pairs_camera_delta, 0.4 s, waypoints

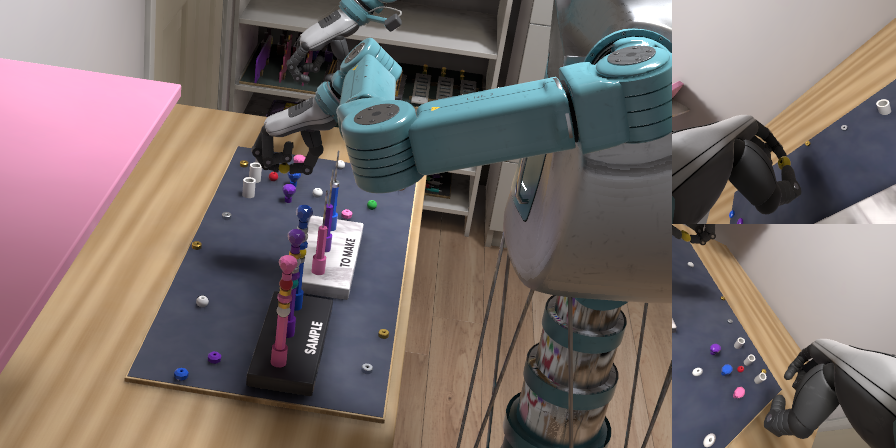R -35 -250 2008, -10 87 49, -97 2 -24, 16, tips 17 25 106, 17 69 108, 7 44 74. L -82 -74 1710, -15 86 48, 99 12 9, 5, tips 18 -32 106, 19 -59 108, 6 -45 64. Base. Camera 939, 10 -87 -49

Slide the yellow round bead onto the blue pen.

R: grip=-1 thumb thumb_x=+0 thumb_y=+0 thumb_z=+0 index index_x=+0 index_y=+0 index_z=+1 middle middle_x=+0 middle_y=+0 middle_z=-1 | L: position x=+52 y=-44 z=+28 rotation rx=-1.7 ry=+15.0 rz=+7.9 grip=-4 thumb thumb_x=+0 thumb_y=-2 thumb_z=-1 index index_x=+0 index_y=+4 index_z=-1 middle middle_x=+0 middle_y=+0 middle_z=+0 | base forward=+0 left=+0 turn_left=+0.0
